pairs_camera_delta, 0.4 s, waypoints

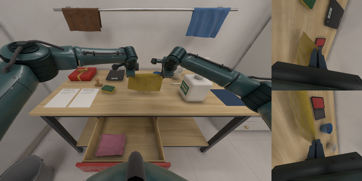R 174 -109 594, -1 18 98, -1 -98 18, 2. L -29 -115 605, -1 19 98, 0 -98 19, 3. Base. Head 0 38. Camera 1216, 0 -79 -62

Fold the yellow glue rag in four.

R: position x=+1 y=+31 z=+8 rotation rx=+0.4 ry=+0.4 rz=+0.3 grip=+1 | L: position x=-1 y=+30 z=+9 rotation rx=+0.5 ry=-0.4 rz=-0.1 grip=+1
